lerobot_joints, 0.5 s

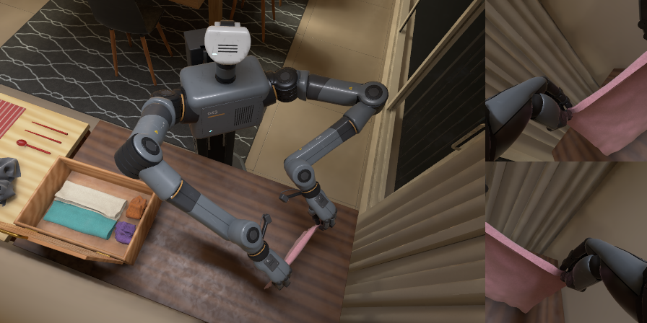R joints 118 49 -129 101 39 -16 98, 675 -6 1075, 22 11 -97, 85 47 24, 0, tips 17 44 121, 25 59 125, 6 56 125, -13 51 121. L joints 89 76 -95 134 41 -87 114, 560 189 1071, 21 11 -97, -85 -47 -24, 0, tips 18 -44 121, 25 -61 125, 6 -58 124, -13 -53 121. Torso joints 681. Base. Camera 721 -223 2074, -41 21 -89, 31 95 8
{"right_j1.pos": 118.5, "right_j2.pos": 48.8, "right_j3.pos": -129.4, "right_j4.pos": 100.7, "right_j5.pos": 38.7, "right_j6.pos": -15.6, "right_j7.pos": 97.7, "right_grip.pos": 0, "right_thumb_x.pos": 16.7, "right_thumb_y.pos": 44.0, "right_thumb_z.pos": 121.2, "right_index_x.pos": 24.5, "right_index_y.pos": 58.7, "right_index_z.pos": 125.4, "right_middle_x.pos": 5.6, "right_middle_y.pos": 56.5, "right_middle_z.pos": 124.7, "right_ring_x.pos": -12.9, "right_ring_y.pos": 50.5, "right_ring_z.pos": 120.7, "left_j1.pos": 89.4, "left_j2.pos": 75.8, "left_j3.pos": -94.7, "left_j4.pos": 134.3, "left_j5.pos": 41.5, "left_j6.pos": -87.3, "left_j7.pos": 114.0, "left_grip.pos": 0, "left_thumb_x.pos": 18.5, "left_thumb_y.pos": -44.0, "left_thumb_z.pos": 120.6, "left_index_x.pos": 24.8, "left_index_y.pos": -61.2, "left_index_z.pos": 124.9, "left_middle_x.pos": 5.6, "left_middle_y.pos": -57.9, "left_middle_z.pos": 123.9, "left_ring_x.pos": -13.1, "left_ring_y.pos": -53.1, "left_ring_z.pos": 121.3, "t1.pos": 681.4, "forward.pos": 0.0, "left.pos": 0.0, "turn_left.pos": 0.0}

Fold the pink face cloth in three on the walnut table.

{"right_j1.pos": 120.6, "right_j2.pos": 56.7, "right_j3.pos": -127.6, "right_j4.pos": 108.5, "right_j5.pos": 44.3, "right_j6.pos": -25.9, "right_j7.pos": 95.1, "right_grip.pos": 0, "right_thumb_x.pos": 21.0, "right_thumb_y.pos": 68.1, "right_thumb_z.pos": 109.1, "right_index_x.pos": 22.5, "right_index_y.pos": 37.8, "right_index_z.pos": 116.4, "right_middle_x.pos": 5.6, "right_middle_y.pos": 46.5, "right_middle_z.pos": 119.7, "right_ring_x.pos": -13.0, "right_ring_y.pos": 50.5, "right_ring_z.pos": 120.7, "left_j1.pos": 91.5, "left_j2.pos": 74.4, "left_j3.pos": -92.3, "left_j4.pos": 130.6, "left_j5.pos": 43.1, "left_j6.pos": -80.3, "left_j7.pos": 105.0, "left_grip.pos": 0, "left_thumb_x.pos": 20.3, "left_thumb_y.pos": -64.7, "left_thumb_z.pos": 110.3, "left_index_x.pos": 22.8, "left_index_y.pos": -41.0, "left_index_z.pos": 116.7, "left_middle_x.pos": 5.6, "left_middle_y.pos": -50.4, "left_middle_z.pos": 120.7, "left_ring_x.pos": -13.2, "left_ring_y.pos": -53.5, "left_ring_z.pos": 121.3, "t1.pos": 681.6, "forward.pos": 0.0, "left.pos": 0.0, "turn_left.pos": 0.0}
